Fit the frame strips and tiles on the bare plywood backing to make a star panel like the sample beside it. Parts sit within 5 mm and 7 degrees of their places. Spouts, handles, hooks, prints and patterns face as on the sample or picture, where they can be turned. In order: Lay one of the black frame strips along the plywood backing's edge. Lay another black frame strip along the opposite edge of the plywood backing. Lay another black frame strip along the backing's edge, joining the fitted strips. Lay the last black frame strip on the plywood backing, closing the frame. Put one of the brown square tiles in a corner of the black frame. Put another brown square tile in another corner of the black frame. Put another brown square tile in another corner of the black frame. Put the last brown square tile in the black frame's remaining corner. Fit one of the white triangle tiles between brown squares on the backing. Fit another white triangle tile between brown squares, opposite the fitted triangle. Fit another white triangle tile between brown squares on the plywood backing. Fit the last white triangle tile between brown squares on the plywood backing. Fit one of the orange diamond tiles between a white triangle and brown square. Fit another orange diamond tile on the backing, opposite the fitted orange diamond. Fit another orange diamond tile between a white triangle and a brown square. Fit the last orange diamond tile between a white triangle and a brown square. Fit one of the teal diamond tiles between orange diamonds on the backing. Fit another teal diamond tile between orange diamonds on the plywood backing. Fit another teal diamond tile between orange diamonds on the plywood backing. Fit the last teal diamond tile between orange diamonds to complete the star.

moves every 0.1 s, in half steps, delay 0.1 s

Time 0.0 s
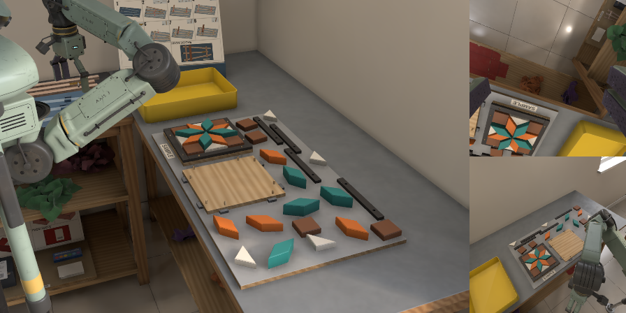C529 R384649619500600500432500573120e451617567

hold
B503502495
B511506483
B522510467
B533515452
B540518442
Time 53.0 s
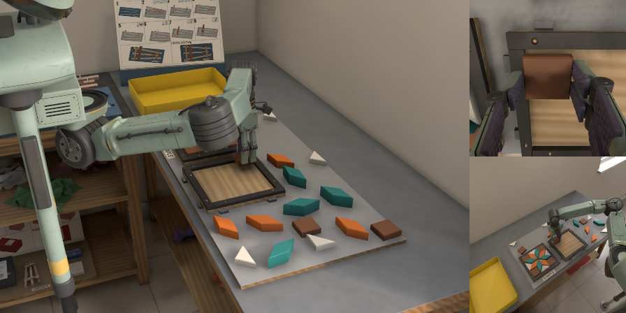C529 R502701614500600500537500407053e485634525

R501506501
R501510501
R500510500
R500510500
R501510501
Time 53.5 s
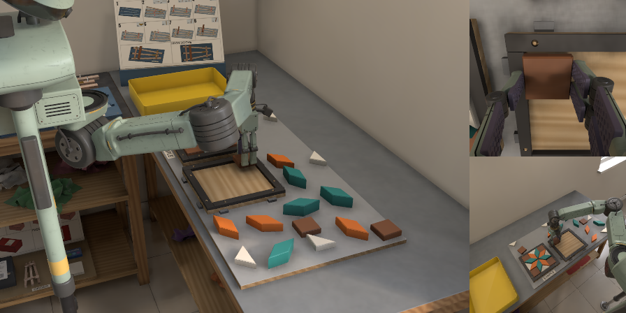C529 R503703614500600500537500407053e486635525

R501510504
R500510503
R501508501
hold
R501502501500500500500
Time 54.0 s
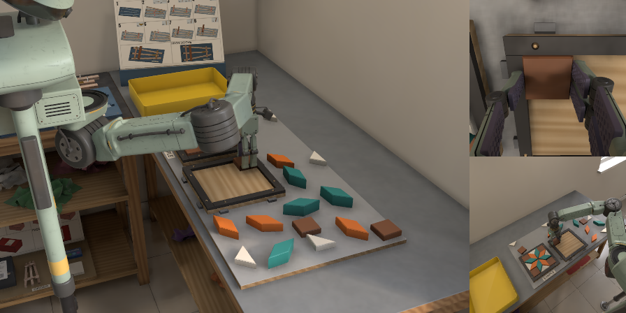C529 R503705615500600500537500407053e486636526

hold
hold
R500500500
hold
hold
hold
R500500500500500500510
R500500500500500500509
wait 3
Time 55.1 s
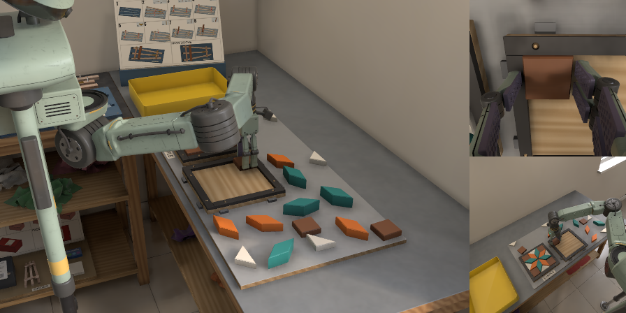C529 R503705615500600500537500407063e486636526

hold
R500490500
R500480503500500500506
R501468516500498500500
R501462531
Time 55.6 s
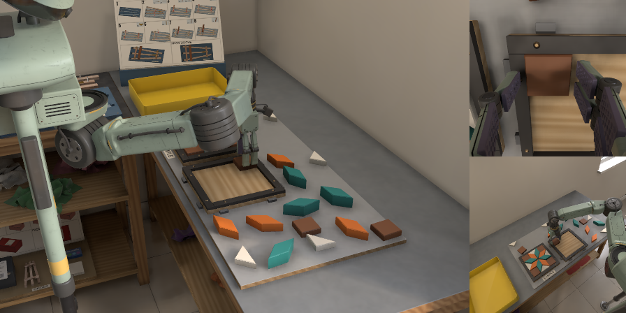C529 R503702615500600500537500407066e486635526

R503464560500494500500
R503474584500492500500
R504486596500492500500
R504494599500490500500
R502498601500490500500
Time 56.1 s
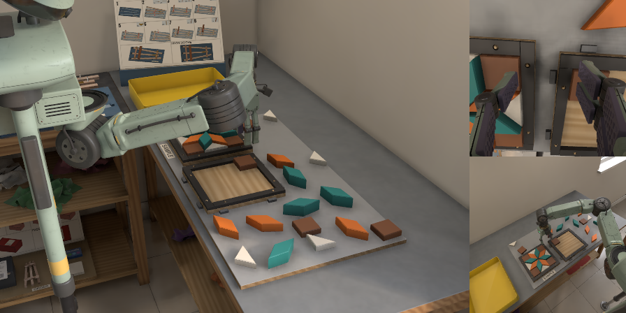C529 R504695635500600500543500410068e490632543

R503500605501490499500
R505502604501490499500
R503502602501490499500
R505504604501490499500
R503510602501490499500
